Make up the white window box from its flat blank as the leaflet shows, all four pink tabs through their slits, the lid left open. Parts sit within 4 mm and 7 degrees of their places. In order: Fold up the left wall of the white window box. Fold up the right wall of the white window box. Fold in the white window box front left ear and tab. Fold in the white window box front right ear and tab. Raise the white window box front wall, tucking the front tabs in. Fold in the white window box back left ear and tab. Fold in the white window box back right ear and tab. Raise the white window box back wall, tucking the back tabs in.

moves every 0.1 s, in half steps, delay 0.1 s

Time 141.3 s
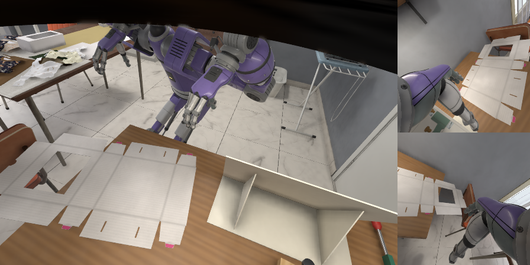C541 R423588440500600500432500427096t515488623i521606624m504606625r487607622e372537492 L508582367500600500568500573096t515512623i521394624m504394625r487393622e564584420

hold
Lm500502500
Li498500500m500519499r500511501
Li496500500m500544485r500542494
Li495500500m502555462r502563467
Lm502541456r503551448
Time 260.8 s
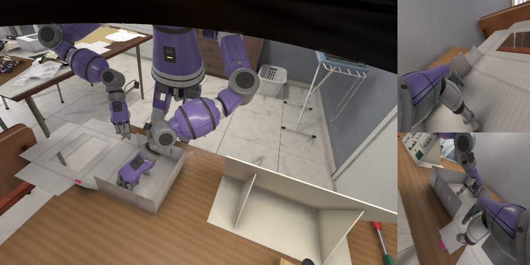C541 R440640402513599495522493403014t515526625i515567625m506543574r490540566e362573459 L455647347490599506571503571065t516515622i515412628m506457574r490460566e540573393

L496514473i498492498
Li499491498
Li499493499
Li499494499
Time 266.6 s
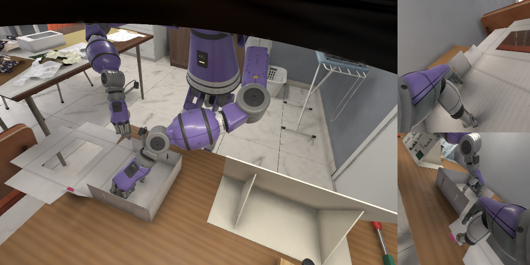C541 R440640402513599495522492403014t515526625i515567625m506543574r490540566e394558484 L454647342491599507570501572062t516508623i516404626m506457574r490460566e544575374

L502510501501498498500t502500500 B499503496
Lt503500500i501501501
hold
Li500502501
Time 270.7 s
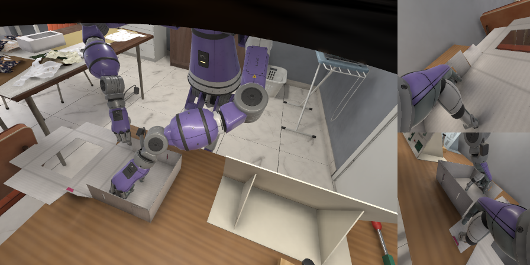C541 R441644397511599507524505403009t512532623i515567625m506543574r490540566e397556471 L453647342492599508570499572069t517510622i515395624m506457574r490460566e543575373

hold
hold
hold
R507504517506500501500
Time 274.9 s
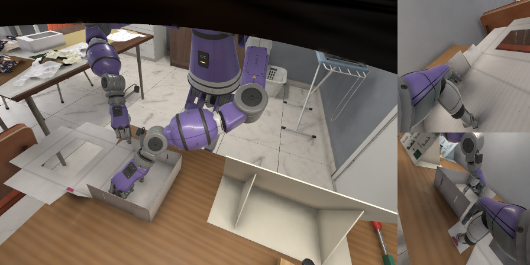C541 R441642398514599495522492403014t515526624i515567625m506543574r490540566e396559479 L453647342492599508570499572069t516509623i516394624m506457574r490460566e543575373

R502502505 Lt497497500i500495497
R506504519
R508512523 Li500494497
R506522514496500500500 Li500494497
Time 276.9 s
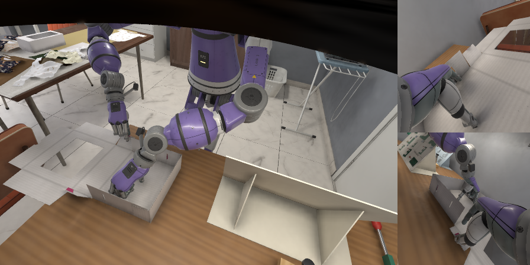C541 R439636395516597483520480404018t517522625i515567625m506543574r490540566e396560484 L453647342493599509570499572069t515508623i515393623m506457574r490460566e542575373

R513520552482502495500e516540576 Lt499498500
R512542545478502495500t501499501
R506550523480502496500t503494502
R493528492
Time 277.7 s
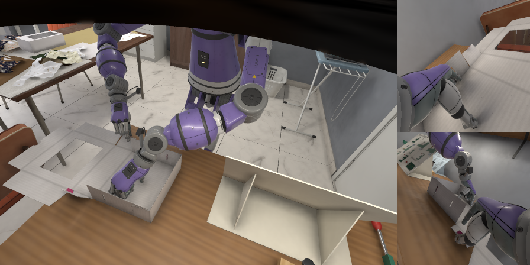C541 R440640398519593469516466407018t517522625i515567625m506543574r490540566e400569494 L453647342493599508570499572069t515509623i515393623m506457574r490460566e542575373

R474490430517528502500t496509498 Li500499499
R476502438513528500500t498506499 Lt504498501i500504502
R478508448506530501500e514520456 Lt504498501i500504501
R482514466502530501500e519528474 Lt504498501i499504501
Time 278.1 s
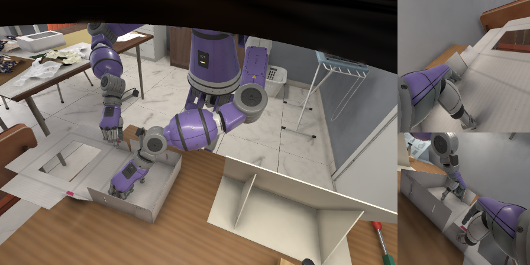C541 R435637385512597478499478403014t515527624i515567625m506543574r490540566e400569482 L453647342493599509570499571070t512509622i515391622m506457574r490460566e542575373

R489510483502530501500 Lt505498501
R499496511502530501500 Li500503501
R503488538501526498500t500499500 Lt505497501i500503501
R494500567501516489500t501498500 Lt506497501
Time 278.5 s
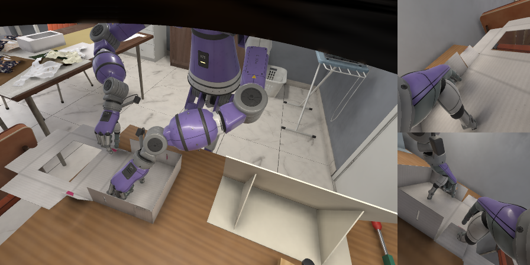C541 R432639380508597478479480404011t514529624i515567625m506543574r490540566e403574479 L453647341493599508570499571070t513510622i515393623m506457574r490460566e542575373

R484516577503504481500t501497500 Li500504502
R487518563 Lt506498501
R496512541501500494500 Lt507498501
R503506520
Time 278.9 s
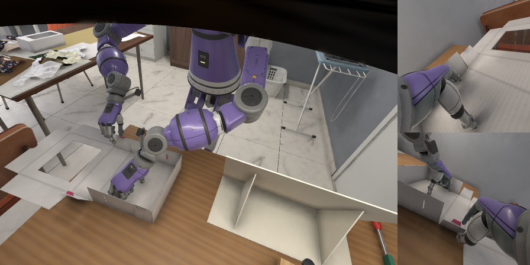C541 R430640394514597479468484406014t515527624i515567625m506543574r490540566e401572492 L453647341493599508570499571069t513509623i515394624m506457574r490460566e542575373

hold
Lt507498501
hold
R499500497t500501500i500499500 Lt508498501
R496500491500496500500t500504500i500495500
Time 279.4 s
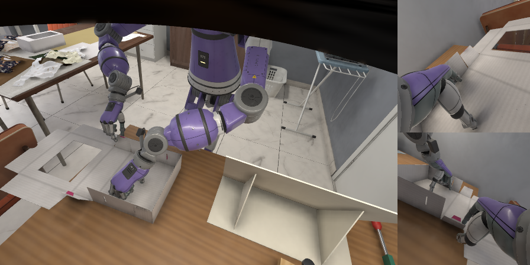C541 R431640397515597479468484407014t515526624i515567625m506543574r490540566e401572494 L453647341493599508570500571069t514510623i516395624m506457574r490460566e543575373

R492500485500494500500 Li499502500
R492502485500494500500t500504500i500495500 Lt508499500
Rt500503500i501495500
Rt500503500i501495500 Li499500500
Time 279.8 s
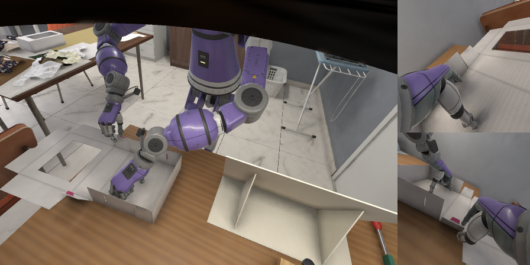C541 R430640395515597479470484406009t515530624i515563625m506543574r490540566e401571493 L453647341493599508571500571068t515510623i515396624m506457574r490460566e543575373

R500500500t500503500i501495500 Lt510499500
R504496497503498504500t500503500i500495500 Lt509499500i499499499
R508488498505494507500t500504500i500495500 Lt508499500
R516480495509488514500i500495500 Lt507499500
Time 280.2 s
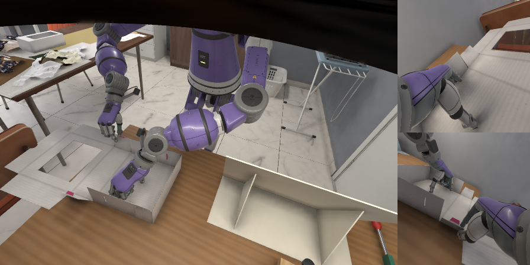C541 R430640395515597479471484405002t515533624i516557626m506543574r490540566e401571492 L453647341493599508571500571069t515510623i515395624m506457574r490460566e543575373

R521476495510482519500t500504500i501496499 Lt505499500
R526476493509482521500t500504500 Lt504498500i499499499
R526480493508486520500t500501500 Li499498499
R523484494507488517500t500504498i501494498m500500499r500500499e498492470 Li500498499
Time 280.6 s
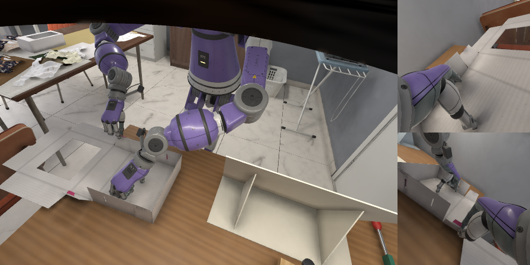C541 R433636394506599486482487402000t515536624i517552626m506543574r490540566e400569488 L453647341493599508571500571069t514510622i515396624m506457574r490460566e543575373

R523486494507486517500t501507497i501490497m500500497r500500497 Lt505498501
R524488493507486517500t501509497i501490497
R526490493505488516500t501510497i502489496m500500497r500500497 Li500498499
R526492493505488516500m500500497r500500497 Li500497499
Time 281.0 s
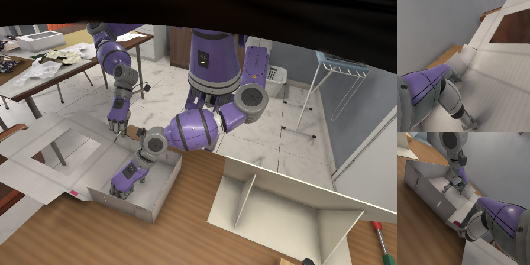C541 R438632393493599491494490401000t515537624i517551625m506543572r490540564e400568482 L453647341492599508570500571069t514510622i515396624m506457574r490460566e543575373

R527490492505488516500m500500497r500500497
R527494492505488516500m500500497r500500497
R527496492505488516500m500500497r500500497
R530498491505488516500
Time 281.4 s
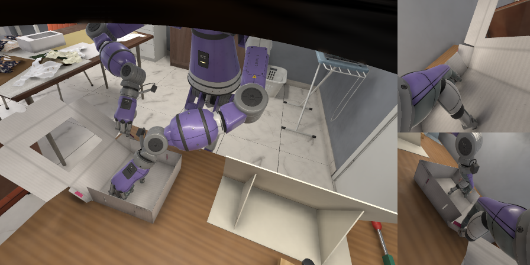C541 R442631392484598493502493400000t515537624i517550625m506543569r490540561e401569476 L453647341493599508570499571069t514510622i515394624m506457574r490460566e543575373

R528498490502488517500m500500497r500501497
R535502489502486522500
R542506489502484526500
R545510488502484526500m500501498r500501499e528514447
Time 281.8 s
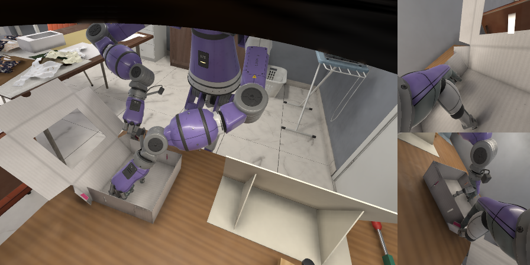C541 R448630390470595493512496401000t515537624i517550625m506544565r490541557e404571468 L453647341493599508570499571069t514509622i515394624m506457574r490460566e543575373

R538512488502486522500
R524510493501490514500
R516508495
Rt501508497i501492497r500501500
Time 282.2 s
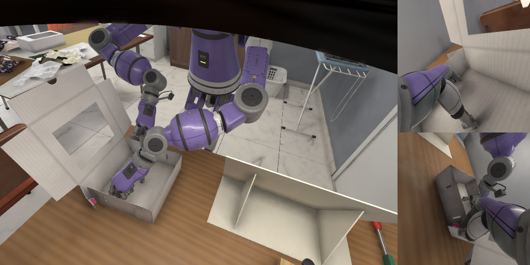C541 R455632388456589490522500402000t516538624i517550625m506545563r490542556e409574460 L453647341493599508570499571069t514509622i515394624m506457574r490460566e543575373

R504502497t501505499i500496499
Rt501504499m500500501r500500501
Rt501503499m500500502r500499502 Li500499500
Rm500500503
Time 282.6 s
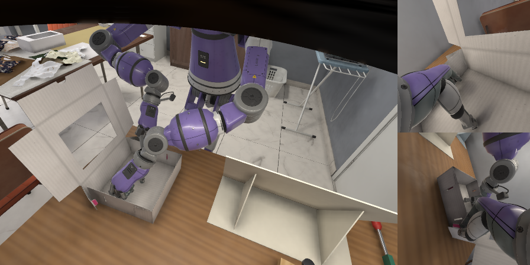C541 R456632388456589490523500403000t516538624i517551625m506545563r490543556e410574459 L453647341493599508570499571069t514509622i515394624m506457574r490460566e543575373

Ri501496499r500500502 Li501500500
Li500501500
R491498500499504493500
R480492503497510485500
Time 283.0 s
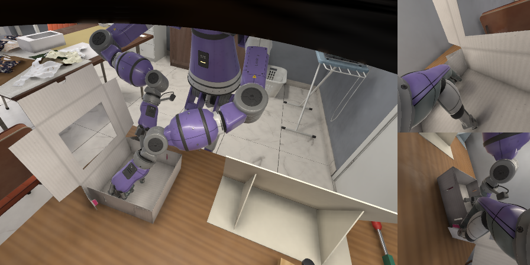C541 R456632388456589490523500403000t516537624i517550625m506545566r490542558e410574459 L453647341493599508570499571069t514509622i516394623m506457574r490460566e543575373

R471490507493514478500
R467492512493516476500
R464494513492516473500
R462496512490518472500
